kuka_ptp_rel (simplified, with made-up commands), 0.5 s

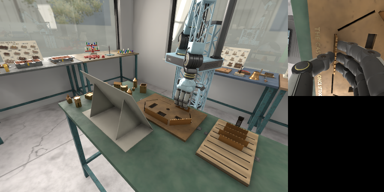R joints -52 35 -4 140 -14 1 46, 353 314 51, 8 3 -100, 95 29 9, 0, tips 0 -14 175, 30 9 177, 0 8 178, -30 8 178. Torso joints 608. Base. Camera 948 794 483, -46 -75 -47, -86 51 3

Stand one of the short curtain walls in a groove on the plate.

PTP_REL {A1 0.63, A2 -2.50, A3 0.78, A4 0.23, A5 0.13, A6 2.28, A7 -0.24}
GRIP(2.9)
SET_thumb({thumb_x 0.0, thumb_y -10.4, thumb_z 3.9})
SET_index({index_x 0.0, index_y 7.2, index_z 2.3})
SET_middle({middle_x 0.0, middle_y 7.9, middle_z 2.9})
SET_ring({ring_x 0.0, ring_y 6.5, ring_z 1.9})
